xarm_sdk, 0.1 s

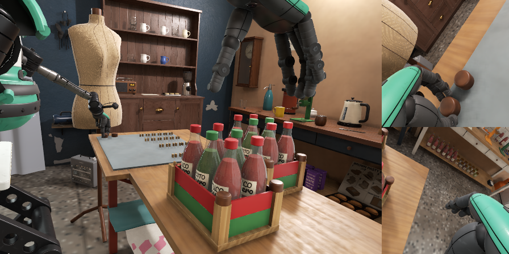R 354 -423 359, 0 1 -100, 94 -35 -1, 96, tips 15 -12 123, 21 106 124, 4 106 125, -13 107 122, -28 104 102. L 463 680 28, 0 0 -100, -58 -82 0, 28, tips 15 -26 124, 24 -68 126, 7 -69 125, -10 -40 66, -21 -39 59. Base. Camera 93 -646 368, 57 80 -21, 82 -57 6
right.set_servo_cartesian([354.4, -423.3, 359.2, -179.6, -0.4, 69.4])
right.set_gripper_position(850)
right.move_thumb(15.0, -12.0, 123.1)
right.move_index(21.1, 105.7, 124.2)
right.move_middle(4.0, 106.2, 125.3)
right.move_ring(-12.5, 106.7, 121.6)
right.move_little(-28.1, 104.4, 102.2)
left.set_servo_cartesian([463.4, 680.5, 27.6, 180.0, 0.0, -35.2])
left.set_gripper_position(248)
left.move_thumb(15.0, -25.6, 124.2)
left.move_index(23.5, -68.2, 125.7)
left.move_middle(6.5, -68.9, 125.4)
left.move_ring(-9.9, -40.2, 66.1)
left.move_little(-20.8, -39.3, 59.4)
base.move(0.0, 0.0, 0.0)

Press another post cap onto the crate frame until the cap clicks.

right.set_servo_cartesian([354.6, -423.3, 359.2, -179.6, -0.4, 69.4])
right.move_thumb(14.9, -11.9, 123.1)
right.move_index(21.1, 105.6, 124.3)
right.move_middle(3.9, 106.2, 125.3)
right.move_ring(-12.6, 106.7, 121.6)
left.set_servo_cartesian([463.5, 680.5, 27.5, 179.9, 0.0, -35.2])
left.set_gripper_position(88)
left.move_thumb(19.0, -61.6, 109.2)
left.move_index(21.5, -54.2, 120.7)
left.move_middle(5.5, -54.9, 118.4)
left.move_ring(-10.2, -40.0, 62.8)
left.move_little(-21.0, -39.3, 57.1)
